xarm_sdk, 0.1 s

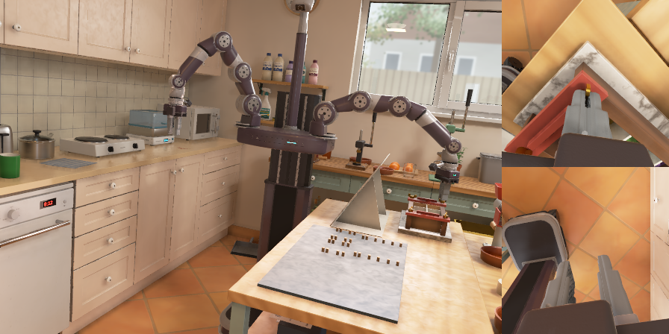R 320 -434 262, 0 0 -100, 0 -100 0, 27. L 23 729 114, 0 0 -100, 84 55 0, 3. Base. Camera 2015 587 486, -92 -34 -18, -37 93 10
right.set_servo_cartesian([320.1, -433.5, 261.9, -179.7, -0.1, -0.2])
right.set_gripper_position(242)
left.set_servo_cartesian([22.6, 728.5, 113.7, 179.8, 0.1, 123.1])
left.set_gripper_position(28)
base.move(0.0, 0.0, 0.0)

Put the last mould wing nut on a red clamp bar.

right.set_servo_cartesian([320.4, -433.2, 262.0, -179.7, -0.1, -0.2])
left.set_servo_cartesian([22.9, 729.6, 113.9, 179.8, 0.2, 107.1])
left.set_gripper_position(1)
base.move(-0.1, 0.0, 0.0)
